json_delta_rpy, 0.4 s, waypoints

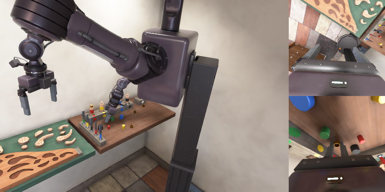R 462 -217 26, 28 20 -94, -58 81 0, 20. L 427 307 400, 0 0 -100, 0 -100 0, 110. Base. Camera -122 764 765, 28 -86 -43, -93 -36 9

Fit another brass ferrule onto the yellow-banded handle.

{"right": {"position": {"x": 26.0, "y": -28.5, "z": 106.0}, "rotation": {"roll": 0.0, "pitch": 0.0, "yaw": 0.1}, "grip": 0.08}, "left": {"position": {"x": -0.1, "y": 0.1, "z": 0.1}, "rotation": {"roll": 0.0, "pitch": -0.1, "yaw": 0.0}}}
